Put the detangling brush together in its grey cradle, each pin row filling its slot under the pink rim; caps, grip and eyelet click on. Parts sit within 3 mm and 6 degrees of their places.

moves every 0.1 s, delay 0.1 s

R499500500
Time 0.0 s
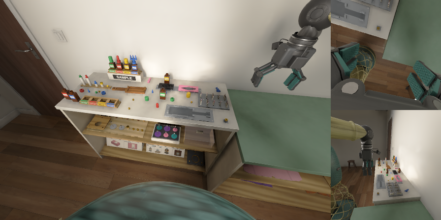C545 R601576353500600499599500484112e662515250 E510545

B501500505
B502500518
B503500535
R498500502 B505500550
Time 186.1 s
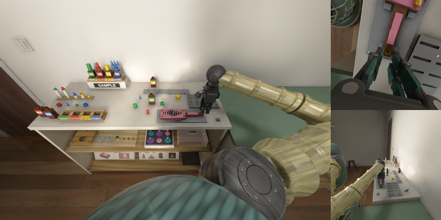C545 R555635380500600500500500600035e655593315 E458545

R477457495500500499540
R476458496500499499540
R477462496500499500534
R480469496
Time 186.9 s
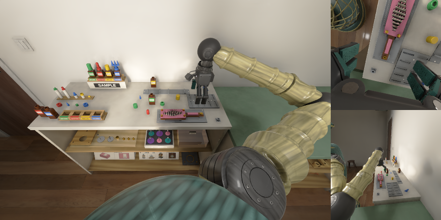C545 R540608378500600501499499600112e646588336 E458545

hold
hold
hold
hold
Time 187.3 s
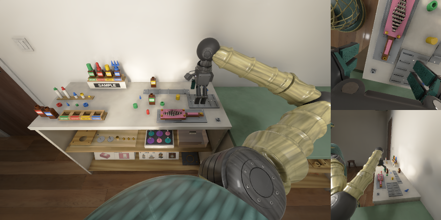C545 R539608377500600500499500600112e646588336 E458545

hold
hold
hold
hold
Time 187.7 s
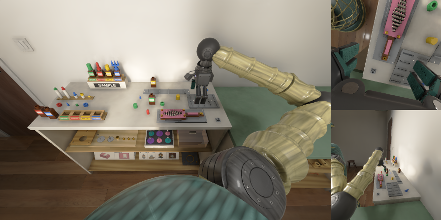C545 R539608377500600500499500600112e646588336 E458545

done
